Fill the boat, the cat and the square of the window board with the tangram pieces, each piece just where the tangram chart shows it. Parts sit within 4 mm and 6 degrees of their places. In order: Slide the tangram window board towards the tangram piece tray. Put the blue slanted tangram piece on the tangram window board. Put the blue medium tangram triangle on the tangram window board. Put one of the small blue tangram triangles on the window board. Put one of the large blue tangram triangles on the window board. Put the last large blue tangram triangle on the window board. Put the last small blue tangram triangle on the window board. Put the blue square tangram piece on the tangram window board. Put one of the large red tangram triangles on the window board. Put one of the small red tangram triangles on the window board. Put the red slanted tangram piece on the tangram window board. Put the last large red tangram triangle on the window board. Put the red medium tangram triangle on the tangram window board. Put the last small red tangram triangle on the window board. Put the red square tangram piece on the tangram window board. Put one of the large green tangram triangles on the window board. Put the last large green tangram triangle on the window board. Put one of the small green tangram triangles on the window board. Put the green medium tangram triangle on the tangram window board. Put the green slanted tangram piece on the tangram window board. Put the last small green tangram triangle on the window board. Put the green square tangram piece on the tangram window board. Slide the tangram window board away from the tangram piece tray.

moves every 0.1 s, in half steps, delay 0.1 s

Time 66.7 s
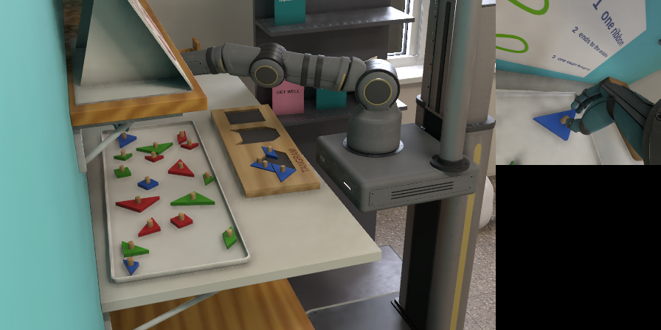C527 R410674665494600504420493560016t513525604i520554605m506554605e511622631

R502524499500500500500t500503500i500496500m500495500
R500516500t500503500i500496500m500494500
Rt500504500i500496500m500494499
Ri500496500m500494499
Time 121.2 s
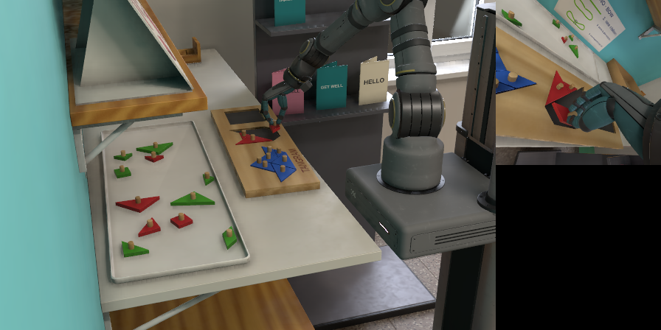C527 R515670660500600500403500523006t513529604i520547605m505548605e584578610

R496522495
R498524496
R499522498
R500518500
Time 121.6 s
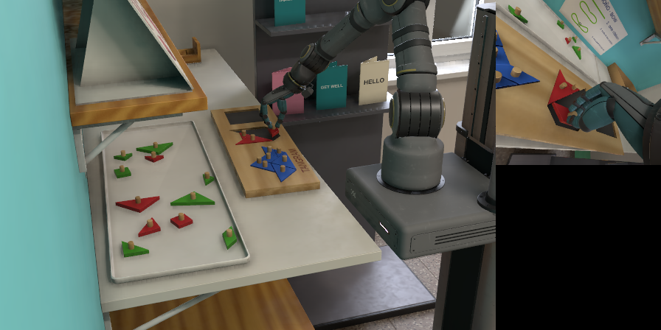C527 R514673659498600505402498519006t513529604i520547605m505548605e586579612

R500514500
R500510500
R502506499502502499500
R504504498
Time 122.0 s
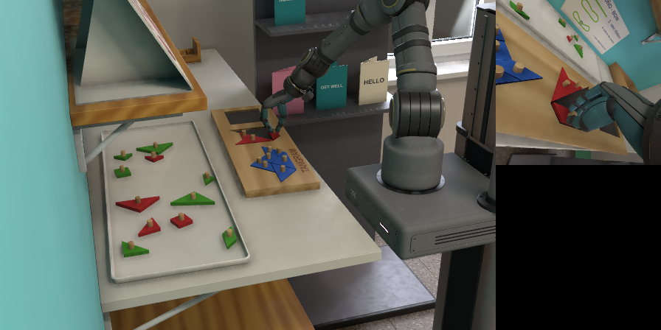C527 R514675659498600505402497519006t513529604i520547605m505548605e586580613

hold
hold
hold
R499500498
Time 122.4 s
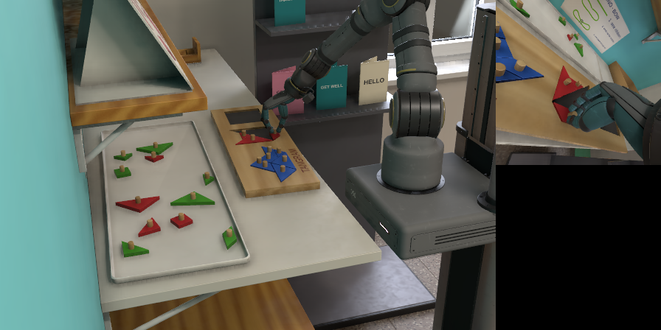C527 R515676659499600506402498519006t513529604i520547605m505548605e586580613

Rt499502500
hold
hold
hold
hold
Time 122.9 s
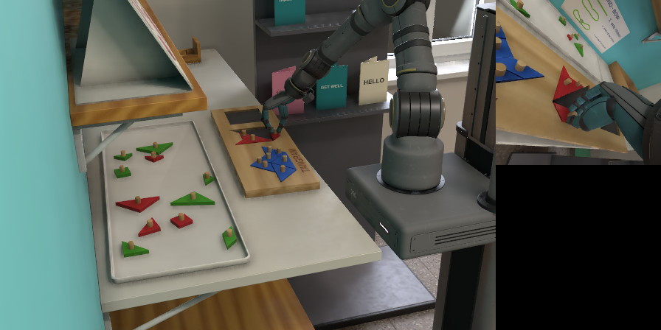C527 R515676659499600505402498519006t512529605i520547605m505548605e586580613

hold
R497502499
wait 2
R499500498
hold
